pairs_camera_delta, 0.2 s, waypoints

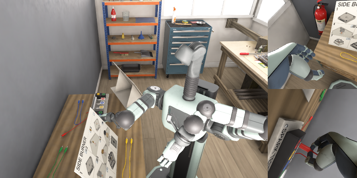R -255 201 1338, -49 -8 87, -85 24 -46, 0, tips 13 30 91, 16 44 92, 6 38 53, -9 37 47. L 123 272 804, -18 47 86, 53 -69 49, 44, tips 12 -11 104, 17 -67 105, 3 -68 105, -11 -68 102. Base. Camera 1839, -1 -84 -55

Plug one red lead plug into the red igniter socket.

R: position x=+0 y=+12 z=+9 rotation rx=-0.6 ry=+0.9 rz=-1.4 grip=+1 thumb thumb_x=+3 thumb_y=+14 thumb_z=-8 index index_x=+2 index_y=-12 index_z=-8 middle middle_x=+0 middle_y=+0 middle_z=+0 ring ring_x=+0 ring_y=+0 ring_z=+0 | L: position x=+1 y=+0 z=+0 grip=+1 thumb thumb_x=+0 thumb_y=+0 thumb_z=+0 index index_x=+0 index_y=+0 index_z=+0 middle middle_x=+0 middle_y=+0 middle_z=+0 ring ring_x=+0 ring_y=+0 ring_z=+0 | base forward=+0 left=+0 turn_left=+0.0
